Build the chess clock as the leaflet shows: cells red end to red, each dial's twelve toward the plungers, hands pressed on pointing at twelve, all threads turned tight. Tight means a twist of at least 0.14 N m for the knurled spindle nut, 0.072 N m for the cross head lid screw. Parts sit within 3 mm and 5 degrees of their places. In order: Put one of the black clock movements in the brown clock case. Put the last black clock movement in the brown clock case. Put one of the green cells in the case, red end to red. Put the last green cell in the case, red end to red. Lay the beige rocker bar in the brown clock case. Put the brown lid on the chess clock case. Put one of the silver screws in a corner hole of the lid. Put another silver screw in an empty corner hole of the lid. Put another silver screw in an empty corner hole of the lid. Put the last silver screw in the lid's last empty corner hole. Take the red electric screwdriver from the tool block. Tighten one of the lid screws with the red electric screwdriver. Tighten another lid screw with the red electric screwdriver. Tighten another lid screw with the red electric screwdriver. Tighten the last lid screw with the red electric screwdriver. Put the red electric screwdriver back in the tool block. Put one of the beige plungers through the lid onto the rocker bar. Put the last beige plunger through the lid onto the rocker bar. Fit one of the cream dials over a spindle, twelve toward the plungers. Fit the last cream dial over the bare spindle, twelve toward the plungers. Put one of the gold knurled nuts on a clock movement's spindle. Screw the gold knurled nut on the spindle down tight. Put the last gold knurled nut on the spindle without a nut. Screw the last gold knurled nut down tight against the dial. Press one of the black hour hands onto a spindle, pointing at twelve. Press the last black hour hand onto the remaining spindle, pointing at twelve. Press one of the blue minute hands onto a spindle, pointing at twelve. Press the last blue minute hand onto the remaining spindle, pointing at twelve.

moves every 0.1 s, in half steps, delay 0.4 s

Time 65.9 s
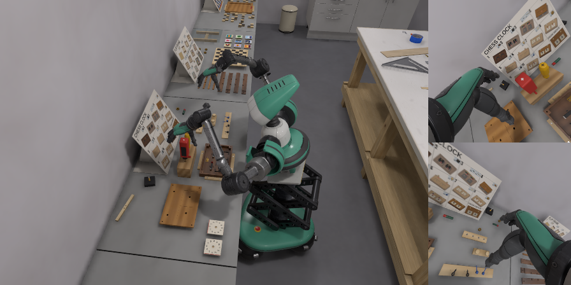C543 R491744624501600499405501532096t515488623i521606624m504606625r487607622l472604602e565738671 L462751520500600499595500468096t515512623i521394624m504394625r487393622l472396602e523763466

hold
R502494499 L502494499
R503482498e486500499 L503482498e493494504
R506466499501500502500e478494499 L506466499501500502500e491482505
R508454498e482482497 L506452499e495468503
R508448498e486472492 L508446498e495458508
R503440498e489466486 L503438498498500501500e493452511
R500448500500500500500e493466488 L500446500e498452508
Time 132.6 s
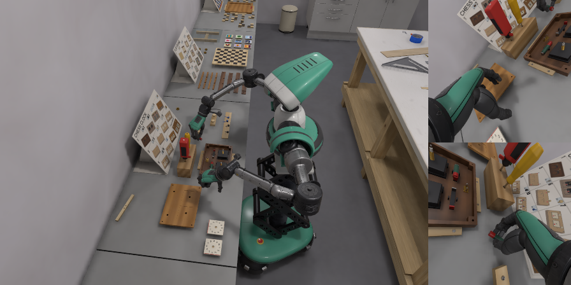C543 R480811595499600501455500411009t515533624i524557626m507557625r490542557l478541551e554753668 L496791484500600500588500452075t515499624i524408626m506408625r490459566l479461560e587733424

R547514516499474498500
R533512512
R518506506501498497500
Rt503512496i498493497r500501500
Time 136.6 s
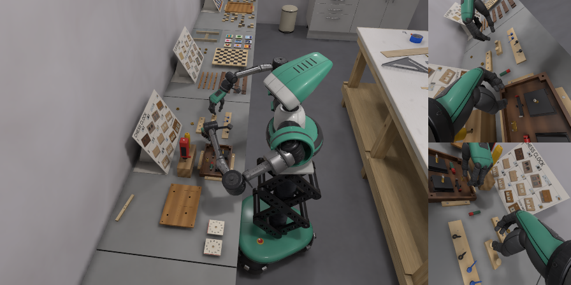C543 R504788635500600501409500458024t515527624i524566626m506566625r490540566l478540559e603738680 L495801584501600499505499400026t515474624i524433626m506433625r490460566l479461560e519768481

L497510523
hold
hold
hold
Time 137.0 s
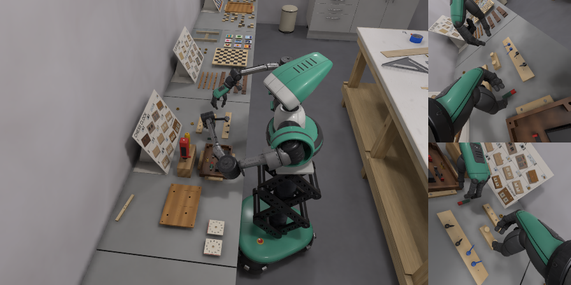C543 R506789642499600500407499463024t515527624i524566626m506566625r490540566l479539560e608738679 L495805601501600499498499400026t515474624i524433626m506433625r490460566l479461560e518769499

hold
L498518497
L496534493501498502500
L496542493
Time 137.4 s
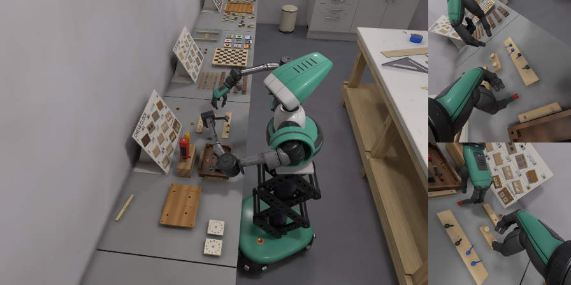C543 R506789642499600500407500463024t515527624i524566626m506566625r490540566l479539560e608738679 L495806603500600500498500400026t515474624i524433626m506433625r490460566l479461560e518769499

L497538495
L499536498
L500532500
L502520499
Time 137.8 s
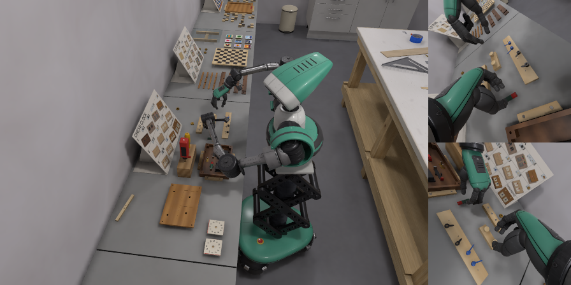C543 R506789642499600500407500463024t515527624i524566626m506566625r490540566l479539560e608738679 L494812602500600500499500400026t515474624i524433626m506433625r490460566l479461560e519772498

hold
hold
hold
hold
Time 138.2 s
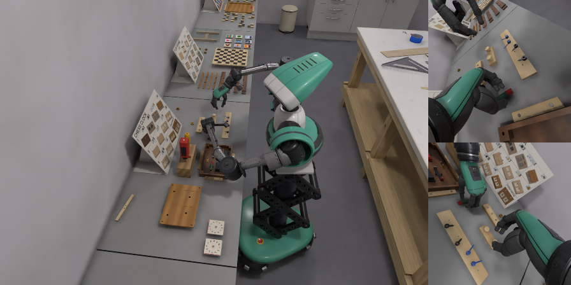C543 R506789642499600500407500463024t515527624i524566626m506566625r490540566l479539560e608738679 L494818602500600501499501400026t515474624i524433626m506433625r490460566l479461560e520774498

L500502500
Li500500499
Lt500495500i500506500m500505500
L500502500498502501500i500505500
Li500505500m500505500
L500502500500500500500t500495500i500506500m500505500
Lt500496500m500505500
Lt500495500i500505500m500505500
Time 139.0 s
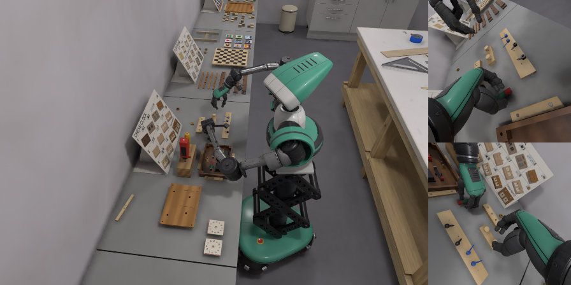C543 R506789642499600500407500463024t515527624i524566626m506566625r490540566l479539560e608738679 L494818601499600500499500400020t515472625i524437626m506436625r490460566l479461560e520774498

Lt500497500
L500502500t500495499i499503499m500502499
Lt501490497i499505498m499504498r500500498l500500498
Lt501486495i499507497m499505497r500500497l501500497
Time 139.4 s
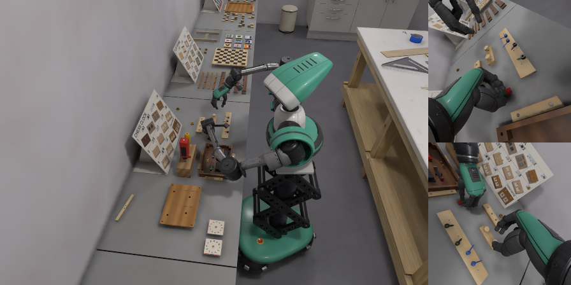C543 R506789642499600500407500463024t515527624i524566626m506566625r490540566l479539560e608738679 L494818602499600500499500400012t515468625i524441626m506441625r490460566l479461560e520774498

hold
L500490496t501486495i499508497m500506497r500500497l501499497
R500500500 L502470487t501486496i498508498r500500497
L505454459r500500497l500500498
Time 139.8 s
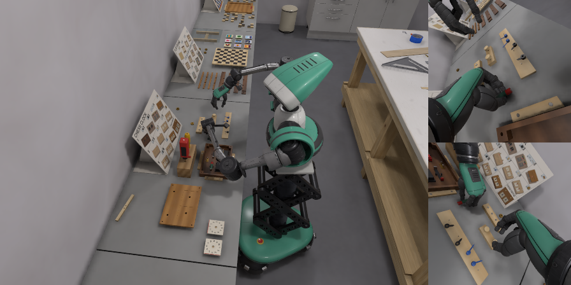C543 R506789642499600500407500463024t515527624i524566626m506566625r490540566l479539560e608738679 L494818602499600500499500400010t515467625i524443626m506442625r491460565l479461559e520774498

L511454418r500500497l500500498
L511466404500482500500
L510482421499452498500r499499497l500499498
L509492445499430498500
